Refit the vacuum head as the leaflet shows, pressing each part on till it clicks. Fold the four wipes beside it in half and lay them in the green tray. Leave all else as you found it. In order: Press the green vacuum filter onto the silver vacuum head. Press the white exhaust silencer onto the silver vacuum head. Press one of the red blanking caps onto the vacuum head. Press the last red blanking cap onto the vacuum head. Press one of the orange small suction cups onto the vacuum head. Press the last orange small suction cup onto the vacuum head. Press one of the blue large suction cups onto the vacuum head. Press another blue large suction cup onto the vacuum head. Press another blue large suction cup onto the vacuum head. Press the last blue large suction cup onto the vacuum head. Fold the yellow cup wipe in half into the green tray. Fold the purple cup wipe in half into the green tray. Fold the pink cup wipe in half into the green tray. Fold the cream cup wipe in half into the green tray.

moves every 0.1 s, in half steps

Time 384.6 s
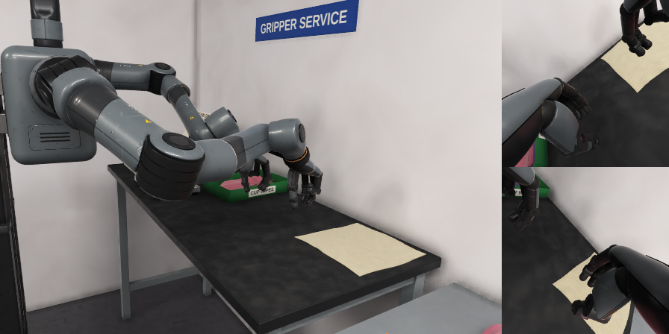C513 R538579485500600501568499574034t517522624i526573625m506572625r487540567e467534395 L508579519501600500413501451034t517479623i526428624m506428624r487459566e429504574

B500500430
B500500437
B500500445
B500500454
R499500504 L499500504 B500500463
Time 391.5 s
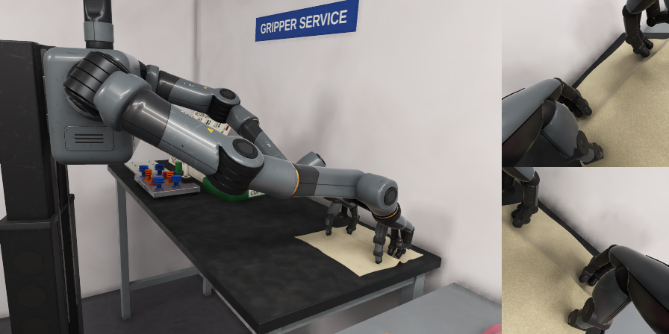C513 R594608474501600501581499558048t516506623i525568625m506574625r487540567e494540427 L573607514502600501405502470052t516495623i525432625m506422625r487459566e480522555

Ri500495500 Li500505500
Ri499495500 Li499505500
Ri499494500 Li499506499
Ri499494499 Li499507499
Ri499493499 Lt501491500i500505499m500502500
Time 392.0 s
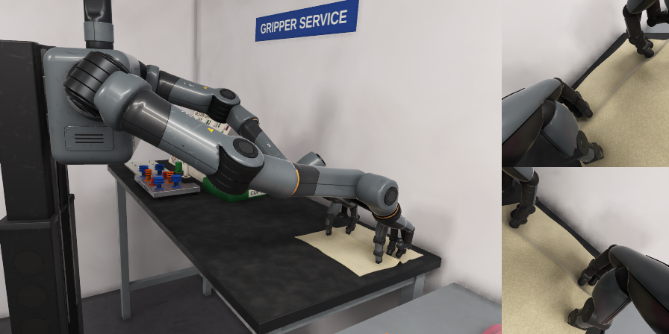C513 R594608474501600501581499558045t517506623i525561625m506575624r487540567e494540427 L573607514502600501405503470049t516495623i525436625m506423624r487459566e480522555

Rt500505500i500497499 Lt501477498i499511496m500509498r500500498
Rt501518499i499493498m500494499r500500498 Lt502464494i499517494m500515496r500500497
Rt502531496i499488496m500487497r500500497 Lt503460491i499518493m500516495
Rt503540491i499483493m500483495 Lt503470491i499514495m500514496r500500497
Rt503535490i499485494m500485495r500500497 Lt502482494i499513497m500511498r500500497
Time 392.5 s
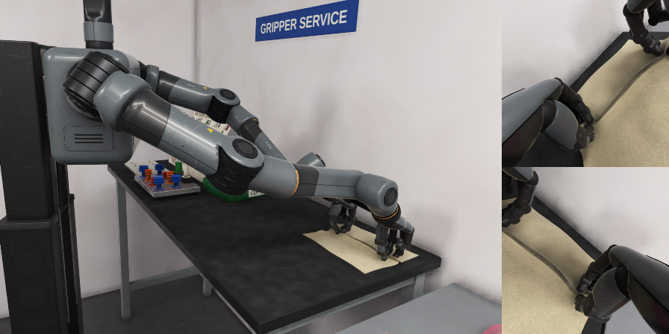C513 R594608474501600501581499558005t518533620i524548621m506560620r487541564e494540427 L572608514502600501405502470002t517464620i524450621m506442619r487459563e480523555

Rt502522492i499487496m500488497r500500497 Lt502483494i499514497m500508499
Rt502520493i499486496 Lt503481493i499516495m500507499r500500497
Rt503522492i499483495m500493499r500500497 Lt504478491i499518493m500508498
Rt503525490i499483493m500493498 Lm500509498r500499497
Rt504527489m500492498r500500497 Lt504480492m500510498
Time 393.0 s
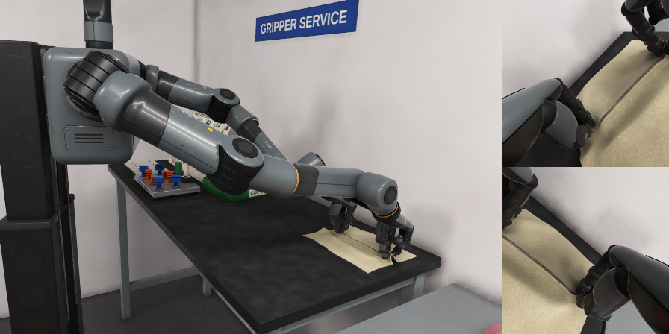C513 R594608475501600501581498558000t516533622i523545623m506551620r487541560e494540427 L572608514502600501405502470000t515461620i523456623m506447621r487459558e480523555

Rt504529488i499485492m500491497r500501497 Lt505478491m500511497r500499498
Rt505530488 Lt505477490m500511496r500499499
Rm500492497 Lt506477490m500510495r500499499
Rm500492496r500501499 Lm500508496
Rt505528487
Rr500501499 Lt507477489
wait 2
R500510494
R500508494 L500504500
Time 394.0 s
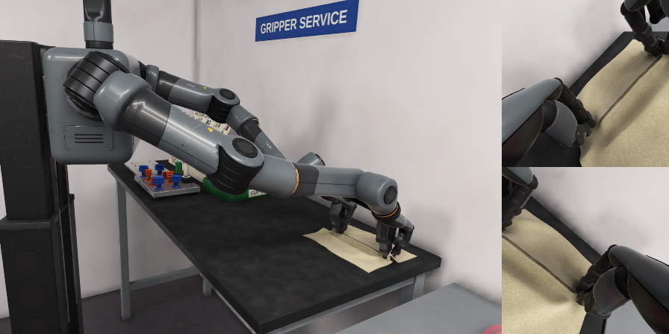C513 R594607475501600501581498558000t516536622i524548624m506549621r486543556e494540427 L572608514502600501405502470000t514459620i523455623m506452621r486457557e480523555

R500506494 L500502500
hold
R500502494 L500500500
R498500494 L500496500
R500498494 L500494498m500509495
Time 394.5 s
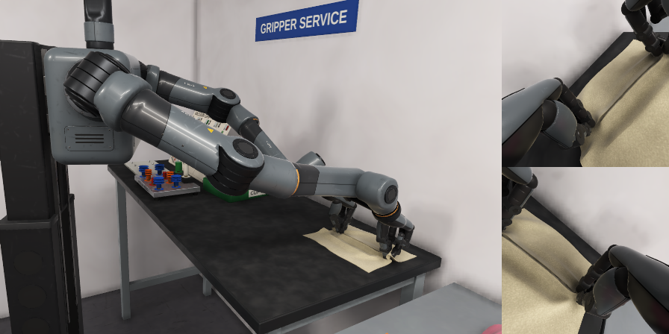C513 R594607474501600501581499558000t516536622i524548624m506549621r486543556e494540426 L572607514502600501405502470000t514459620i523455623m506452621r486457557e480522556

R500496496m500492496 L500494500
R500492500 L500492500
R500488502 L500488500
R500486500 L500486500
R500486500m500492495 L500486500
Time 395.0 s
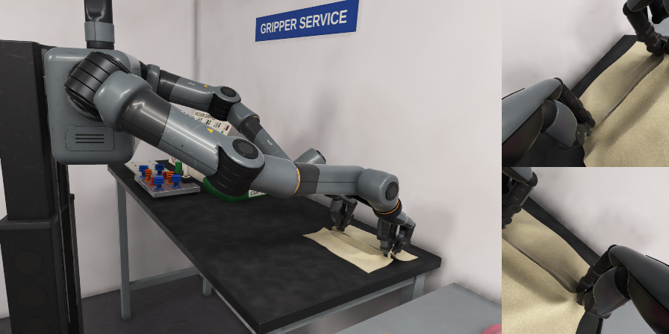C513 R594605474501600501582499558000t516536622i524548624m506548621r486543556e494540424 L572605514502600501405502470000t514459620i523455623m506452621r486457557e480521557

R500486500 L500486500
R500486500 L500486500
R500488500 L500488500e502486502
R498488500 L500488500
R500490500 L500490500i499511493
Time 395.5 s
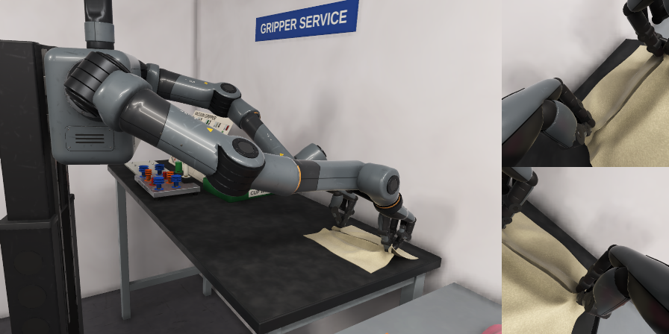C513 R594601474501600501581499558000t516536622i524548624m506548621r486543556e494539422 L572601514502600501405502470000t514459620i523455623m506452621r486457557e481518558

R500494500 Lt505483493i499508495m500506497r500499498
L500498500t503491496i500504497m500502499
Lt502499500i500501500m500498501r500499498
Lt501507502i500497501m500495502r500499498
L498500500t501508502m500495502r500500501
